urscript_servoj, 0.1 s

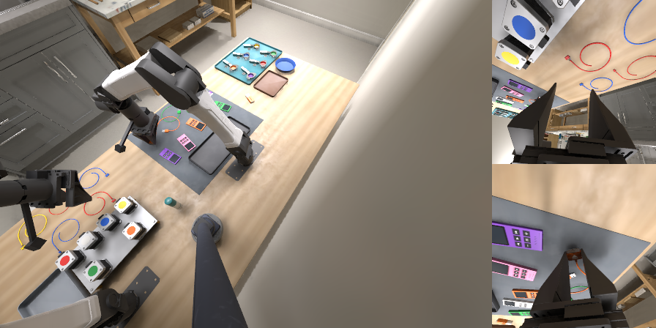R joints 23 32 84 63 95 84, 425 -118 829, 6 -7 -100, 88 48 2, 25. L joints 20 3 104 53 76 -32, 368 165 911, 22 -34 -91, 82 57 -2, 60. Camera -124 -49 1423, 25 -34 -91, -81 -59 0
servoj([0.3935, 0.5505, 1.4729, 1.0919, 1.6607, 1.4635]) # right
rq_move(171) # right
servoj([0.3562, 0.0600, 1.8079, 0.9292, 1.3245, -0.5601]) # left
rq_move(51) # left

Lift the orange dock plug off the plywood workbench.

servoj([0.3965, 0.5592, 1.4720, 1.0953, 1.6545, 1.5916]) # right
rq_move(205) # right
